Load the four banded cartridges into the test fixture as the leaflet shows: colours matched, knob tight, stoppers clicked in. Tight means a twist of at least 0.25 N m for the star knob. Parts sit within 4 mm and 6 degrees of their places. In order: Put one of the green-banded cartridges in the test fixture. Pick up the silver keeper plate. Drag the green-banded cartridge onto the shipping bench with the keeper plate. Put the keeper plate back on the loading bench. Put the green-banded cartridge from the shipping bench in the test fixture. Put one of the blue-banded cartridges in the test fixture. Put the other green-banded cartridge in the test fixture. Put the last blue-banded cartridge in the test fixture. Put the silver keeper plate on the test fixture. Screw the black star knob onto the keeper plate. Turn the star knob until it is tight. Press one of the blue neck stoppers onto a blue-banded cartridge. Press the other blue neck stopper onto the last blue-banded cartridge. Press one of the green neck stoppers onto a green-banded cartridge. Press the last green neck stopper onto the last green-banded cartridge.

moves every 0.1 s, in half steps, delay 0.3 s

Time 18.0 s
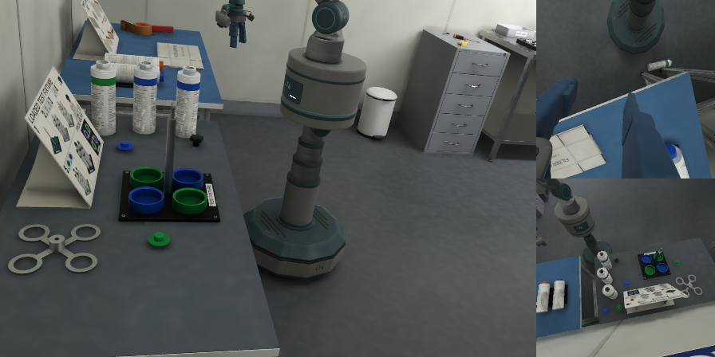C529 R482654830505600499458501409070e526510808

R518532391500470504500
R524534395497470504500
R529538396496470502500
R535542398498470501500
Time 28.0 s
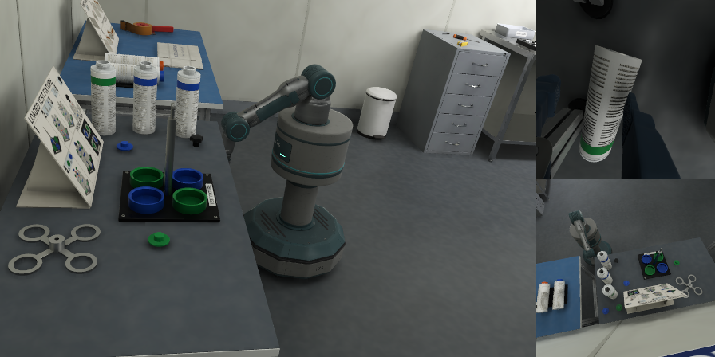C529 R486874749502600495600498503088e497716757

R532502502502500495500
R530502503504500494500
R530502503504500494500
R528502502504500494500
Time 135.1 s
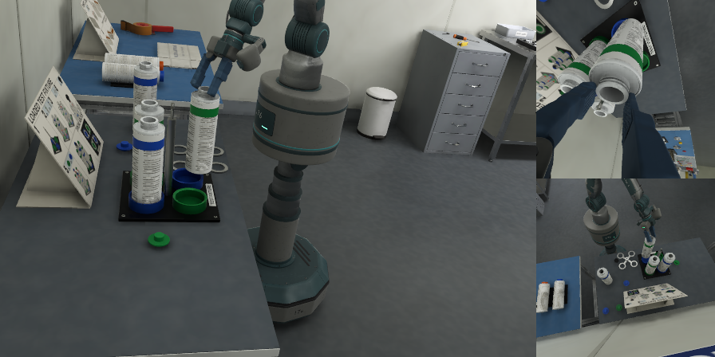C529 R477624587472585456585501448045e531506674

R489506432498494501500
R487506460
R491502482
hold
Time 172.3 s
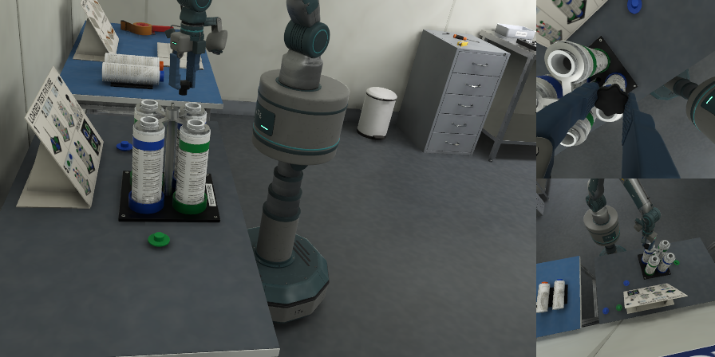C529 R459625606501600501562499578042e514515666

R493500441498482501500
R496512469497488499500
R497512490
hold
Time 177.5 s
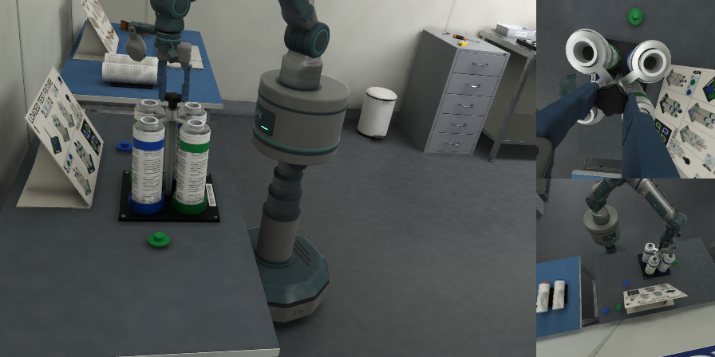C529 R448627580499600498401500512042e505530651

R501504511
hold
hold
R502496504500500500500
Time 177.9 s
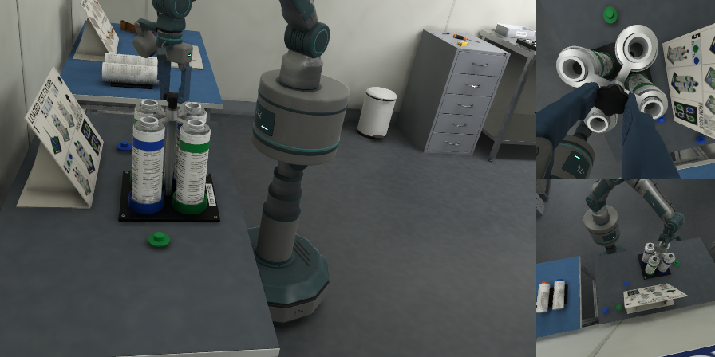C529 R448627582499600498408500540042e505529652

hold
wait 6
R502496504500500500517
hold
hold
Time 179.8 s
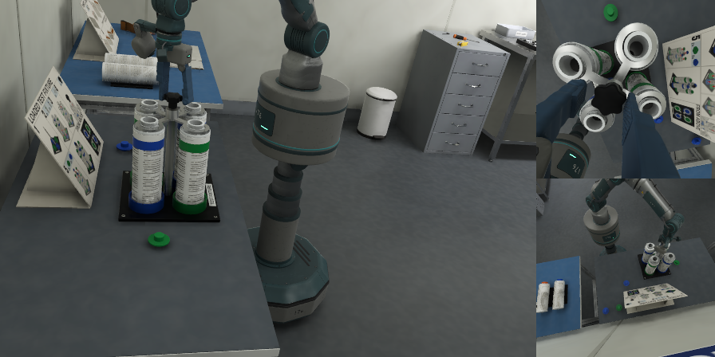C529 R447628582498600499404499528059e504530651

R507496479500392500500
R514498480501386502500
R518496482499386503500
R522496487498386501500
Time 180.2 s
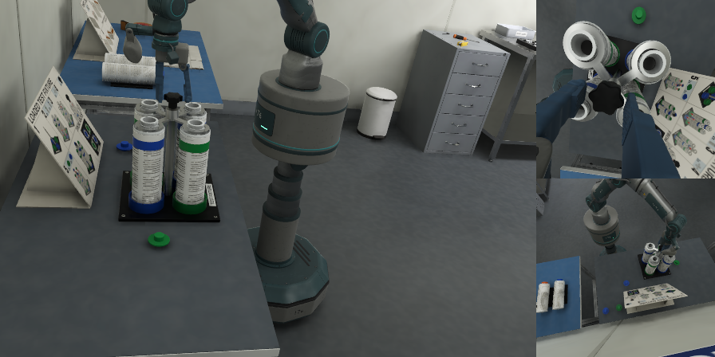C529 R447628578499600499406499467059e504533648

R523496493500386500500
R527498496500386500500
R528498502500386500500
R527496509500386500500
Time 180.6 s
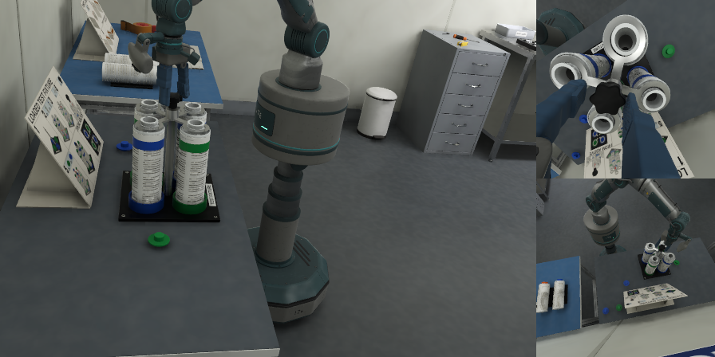C529 R450628574498600499463498407059e506533647

R525496515500386500500
R522496518500386500500
R520498522503386501500
R515498526503386501500
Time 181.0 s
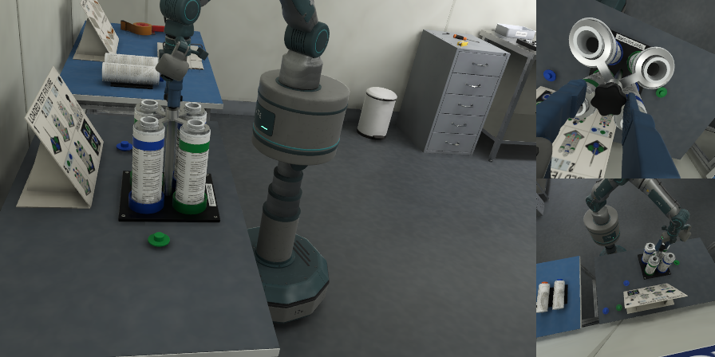C529 R456628574499600498546499411059e509529648

R510498529500386500500
R503496530500386500500
R499496530502386499500
R494498528503386501500
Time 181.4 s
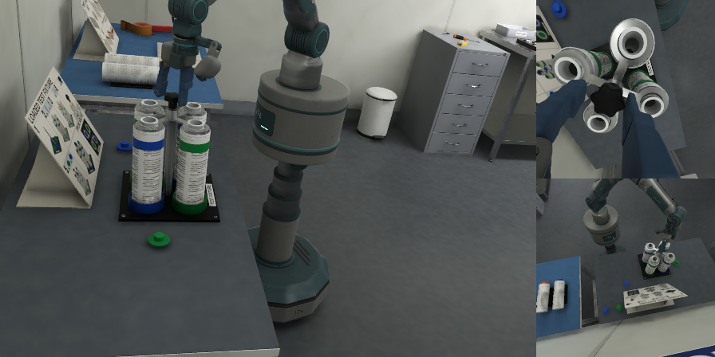C529 R460628578498600499597501476059e511526651

R488498526501386502500
R483496524500386500500
R480496519502390499500
R479498512503402501500
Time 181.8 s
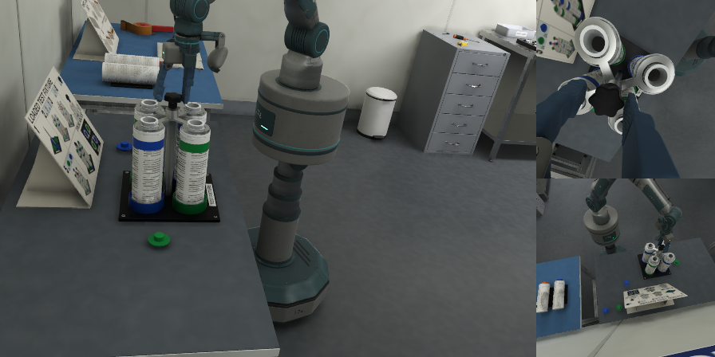C529 R459628584499600499582502557059e511524654

R481498507501416502500
R487496502500436500500
R492496497500454500500
R496498495501474502500
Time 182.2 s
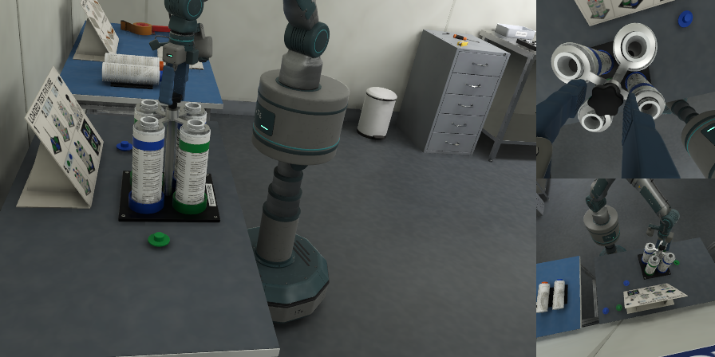C529 R454628587499600499519501598059e509524655

R500498496499488503460
R502498499498496501460
R502498499500500500460
R502498499500502500460
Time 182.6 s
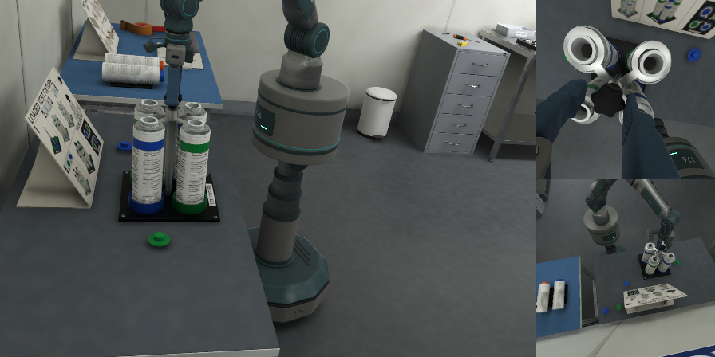C529 R453628586499600500489500599059e508525654

R501498502500502500490
R501496502500502500490
R501498502500500500490
hold
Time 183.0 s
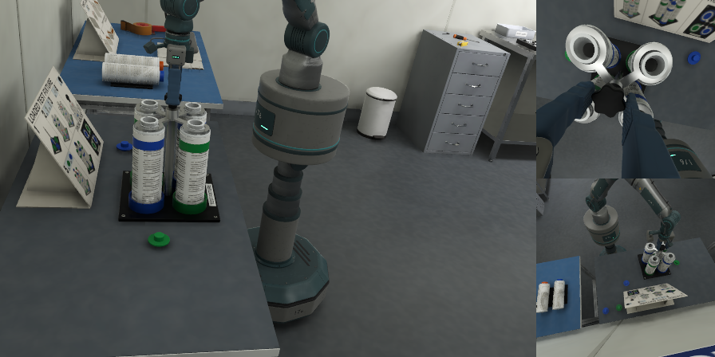C529 R453628586499600499488501599048e508525654

hold
R503498501500502500500
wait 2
R504498500500518500500
R509498500500538500500
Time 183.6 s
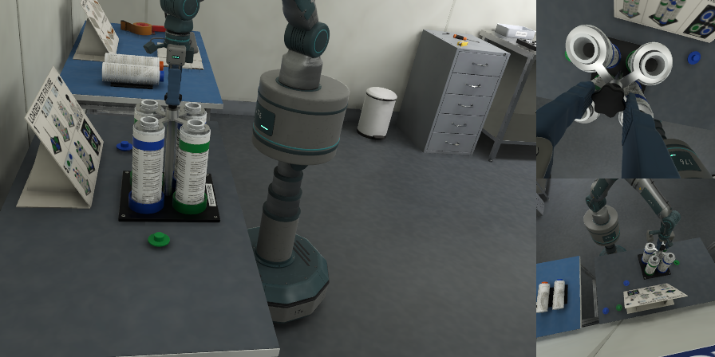C529 R453628586498600499488501599048e508525654

R511498499500560500500
R514498497499578498500
R514498493499596498500
R515498490497610499500
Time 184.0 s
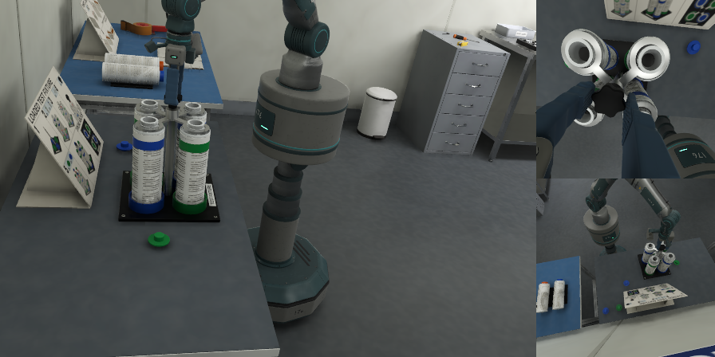C529 R454628586498600499513501599048e509525654

R513498485497618499500
R507498483497618499500
R502498481497618499500
R497498481497618499500
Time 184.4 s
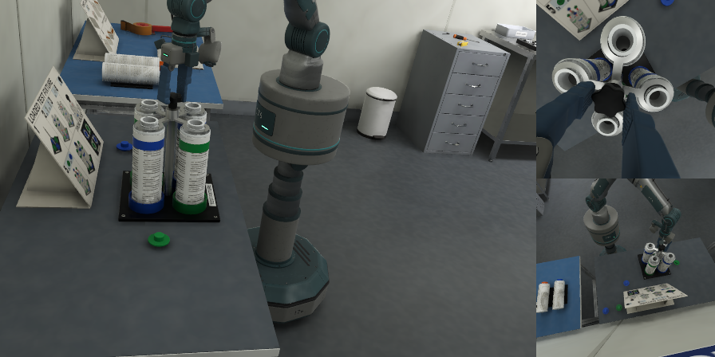C529 R458628583499600500578501562048e510525653

R491498482496618500500
R488498484496618502500
R482496486496618502500
R480496490496618502500
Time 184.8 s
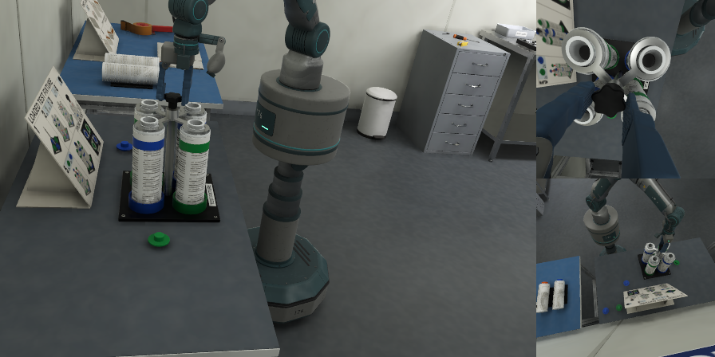C529 R459628579499600500598501481048e510527650

R476496496496618502500
R474496502496618502500
R474496506496618502500
R475496512497618504500
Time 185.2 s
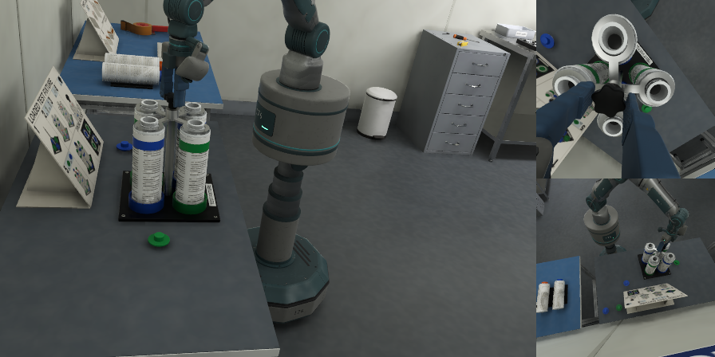C529 R456628575500600500549500413048e508530648

R477496516499618503500
R479496521499618503500
R484496526499618503500
R487496529499616503500
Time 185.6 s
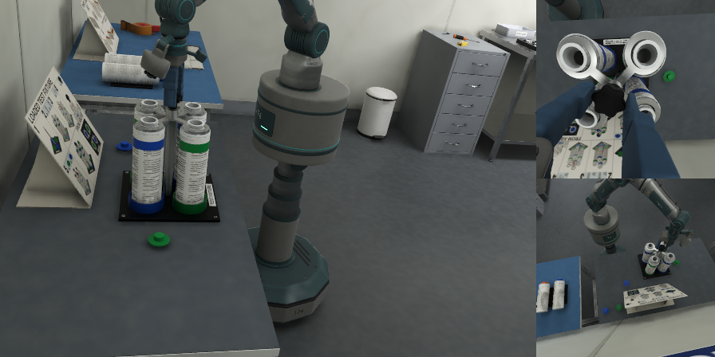C529 R451628574500600499465499406048e506532647

R493496530499616503500
R497496530500614500500
R502496528500604500500
R505496524500588500500
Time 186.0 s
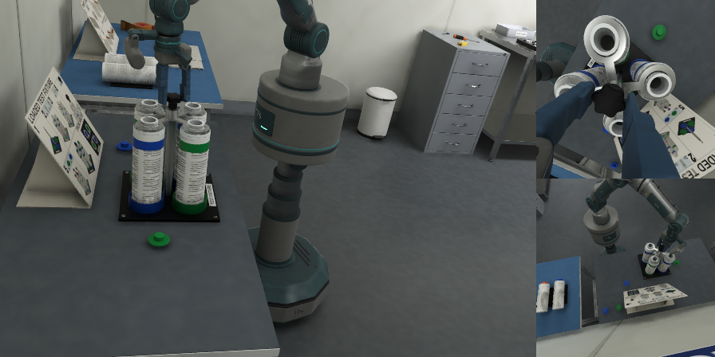C529 R448629578499600498406499466048e504531649

R507496519500568500500
R507496514502548499500
R505496511502526499500
hold
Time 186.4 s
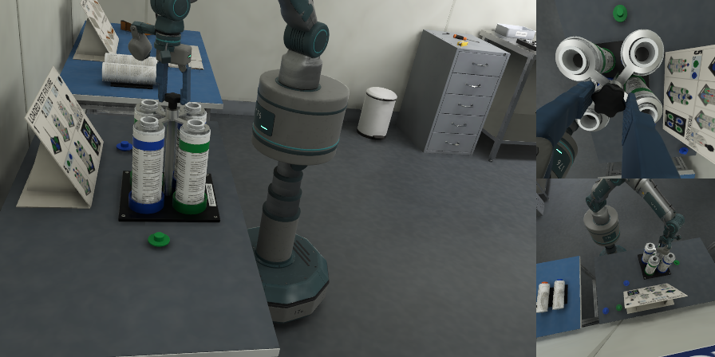C529 R448629582498600498405499531048e505529652

R505496506
hold
R502496504500500500500
hold
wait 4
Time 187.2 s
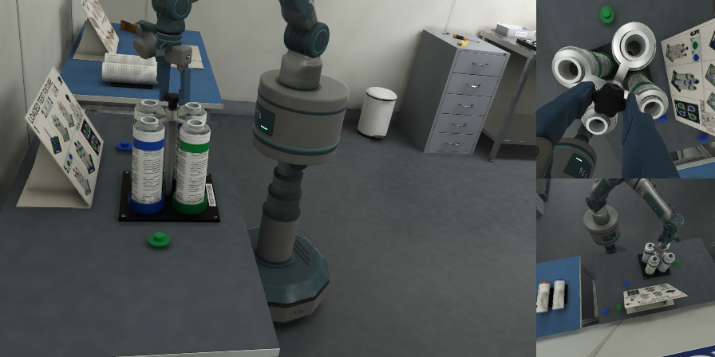C529 R448629582498600498409499541048e505529652

R501498502
hold
R501498502500500500511
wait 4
R502496504500498500500
R501496506500496500500
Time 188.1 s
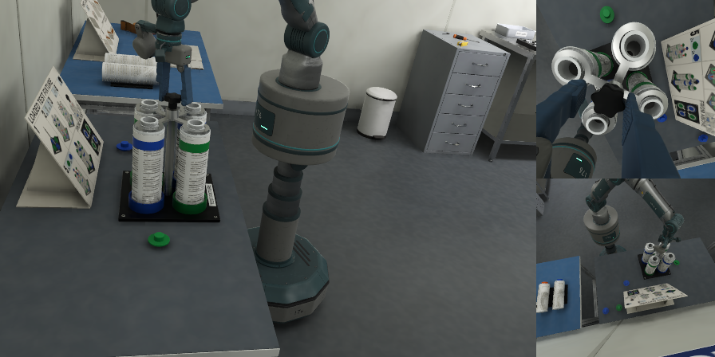C529 R448629582499600498409499541059e505529652

R498496505500486500500
R494496501500472500500
R491498495500452500500
R495498489500432500500
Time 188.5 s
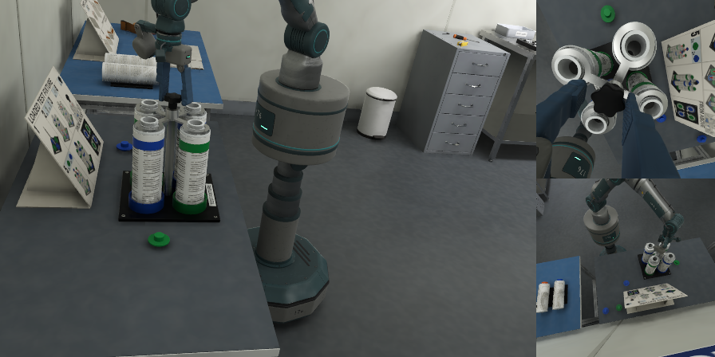C529 R448628582499600499407499536059e505529652

R500498482501412502500
R506496479501396502500
R510496480500388500500
R514498480500386500500
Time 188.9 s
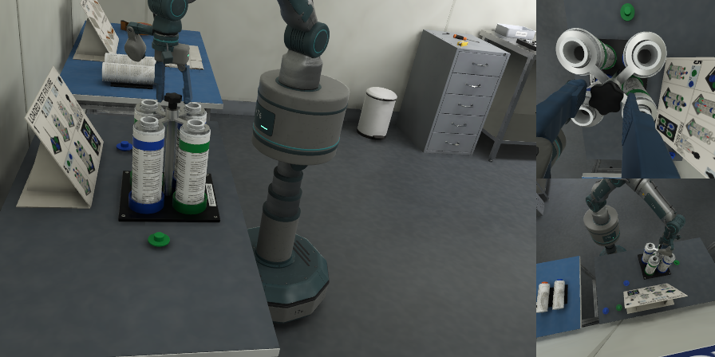C529 R446629580499600499401499489059e504532650

R519498484498386501500
R523496489498386501500
R526494494500386500500
R528496498501386502500
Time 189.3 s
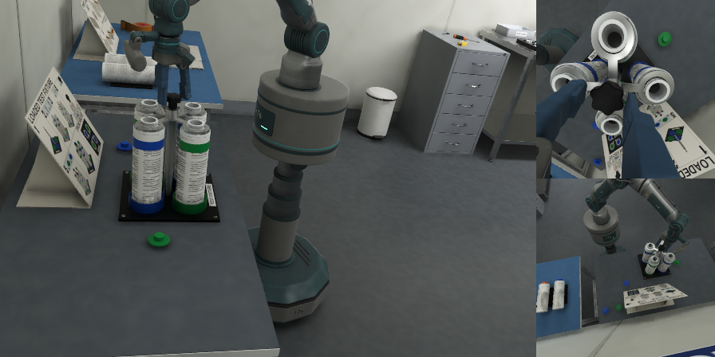C529 R449629575499600499442498418059e505533647

R527498505500386500500
R526498512500386500500
R524498517500386500500
R522496518500386500500
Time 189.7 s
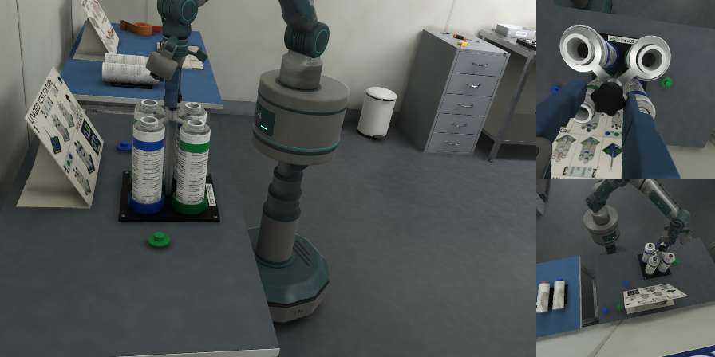C529 R455628574499600499524499403059e508531647

R518496522500386500500
R513498527503386501500
R508498530503388501500
R503498530500386500500
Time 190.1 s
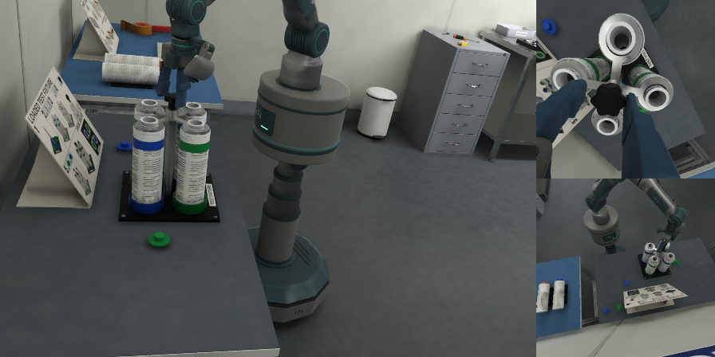C529 R459629577499600498589500454059e510527650

R494496529500386500500
R490496529503386501500
R485496525503386501500
R483498520500386500500
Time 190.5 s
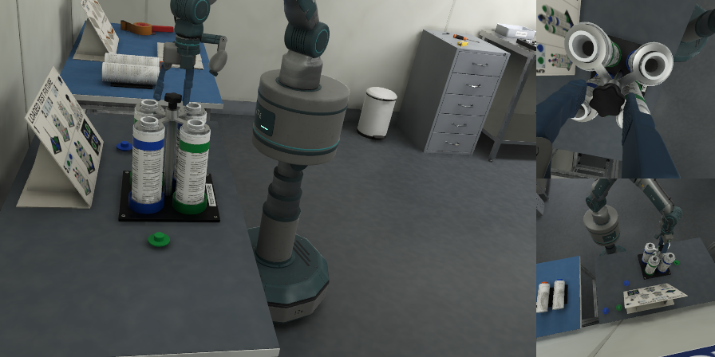C529 R459629583499600498593502536059e511524653

R481498516500394500500
R481496511501408502500
R484496503501426502500
R487496497501446502500
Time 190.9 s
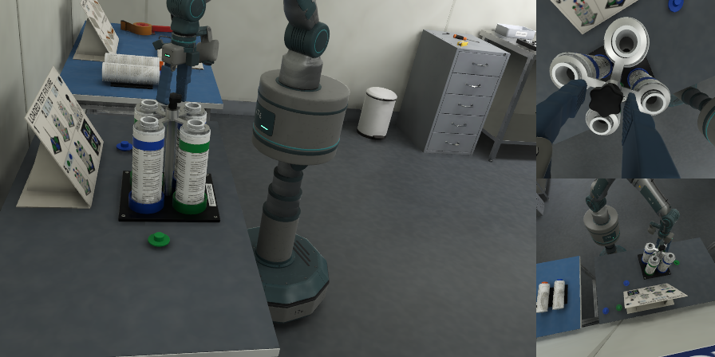C529 R456629587499600499536502593059e510524655

R494498496500466500500
R498498496500482500460
R500498500500492500460
R502498499500498500460
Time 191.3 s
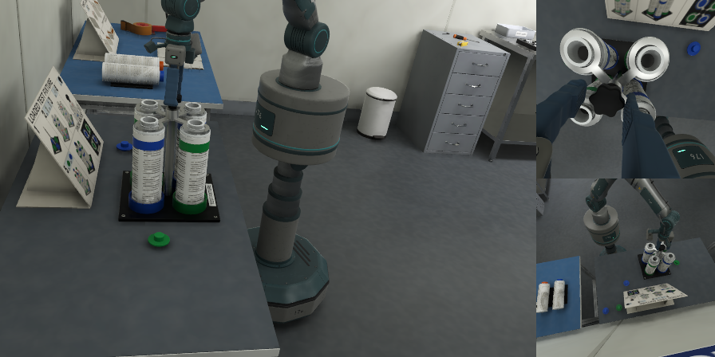C529 R453629586499600499494501600059e508525654

R500498500500500500460
R500498500498502501490
R500498500498502501490
R500498500500502500490
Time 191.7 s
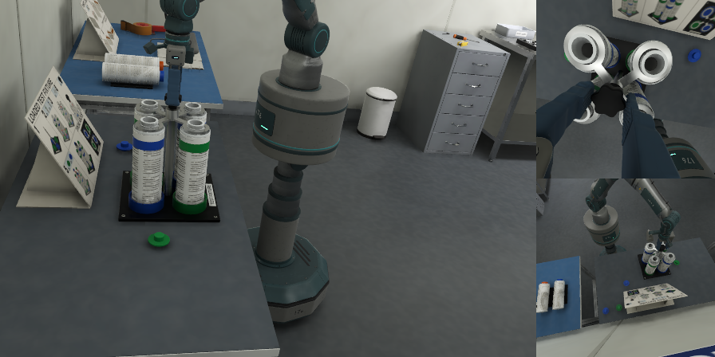C529 R453629586499600499490501599048e508526654

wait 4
R504498500500518500500
R507498501500538500500
R511498499500560500500
R513498496500578500500
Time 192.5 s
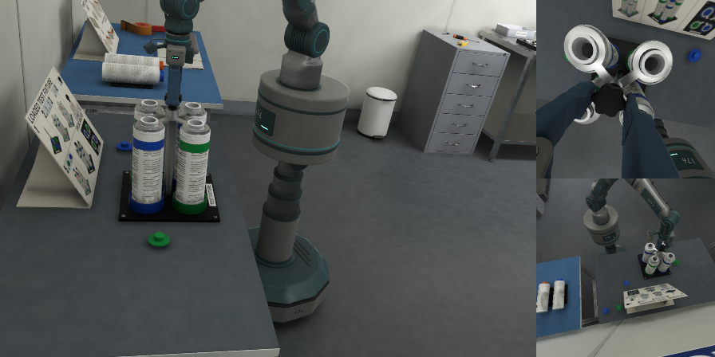C529 R453629586499600499491501600048e508526654

R514498493498598501500
R514498488498612501500
R511498486497616499500
R507498483497618499500
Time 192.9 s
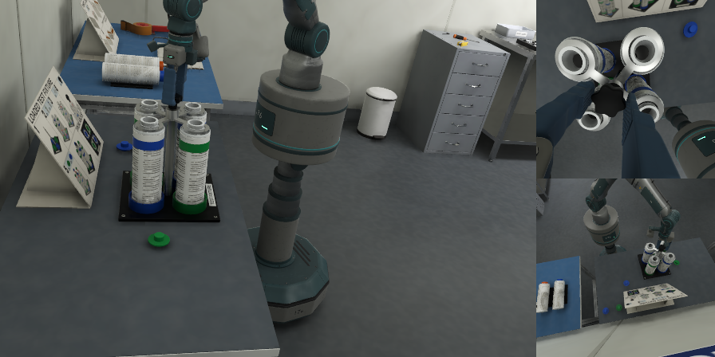C529 R456629585499600499538501592048e509525654

R502498481497618499500
R496498482497618499500
R491498482497618499500
R486498485496618502500
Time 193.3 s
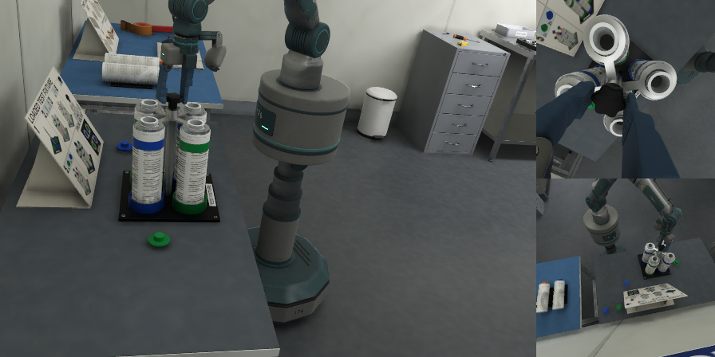C529 R459629582499600500595501532048e510526652

R483498488496618502500
R479498493496618502500
R476498496496618502500
R474496502496618502500
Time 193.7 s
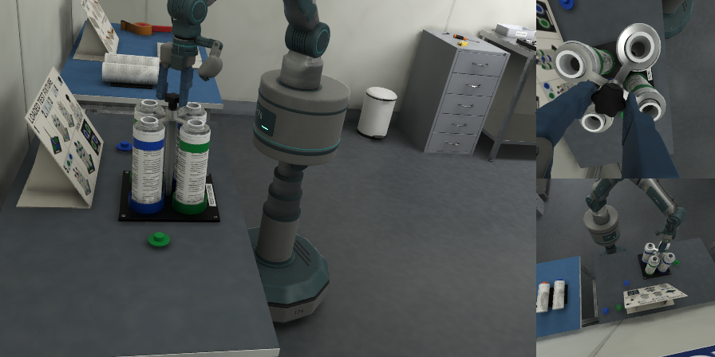C529 R459629577499600500586500450048e509529649

R475496508496618502500
R475496512496618502500
R476496519498618501500
R479496521498618501500
